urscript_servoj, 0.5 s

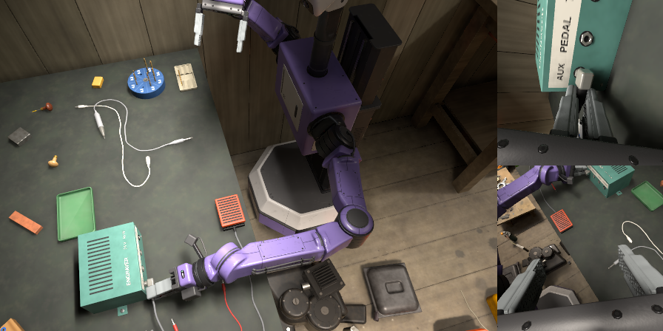R joints 135 3 124 56 66 122 -35, 386 86 370, 32 58 -75, 91 -41 7, 94. L joints 124 79 63 81 84 32 -95, 674 547 48, 93 0 -36, -36 0 -93, 12. Torso joints 452. Base. Camera 515 812 981, -15 -51 -85, -96 27 1
servoj([2.3608, 0.0598, 2.1556, 0.9710, 1.1585, 2.1300, -0.6091]) # right
rq_move(0) # right
servoj([2.1560, 1.3707, 1.0953, 1.4159, 1.4686, 0.5610, -1.6622]) # left
rq_move(222) # left
set_torso([0.452])
set_base([0.000, 0.000, 0.0000])

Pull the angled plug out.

servoj([2.3640, 0.0587, 2.1565, 0.9725, 1.1583, 2.1309, -0.6064]) # right
servoj([2.1824, 1.4311, 1.1017, 1.4655, 1.4595, 0.5927, -1.6992]) # left
rq_move(255) # left
set_base([0.000, 0.000, -0.0012])
